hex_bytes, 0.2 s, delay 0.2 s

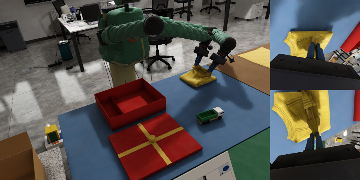R 391 677 1358, -40 85 -35, -77 -52 -37, 7. L 450 678 1238, -53 84 -8, -77 -52 -36, 8. Camera 761, -5 53 84, 99 10 0

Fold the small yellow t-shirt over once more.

7ED7768427B480C7DBEF981077E8447D2801806ED6
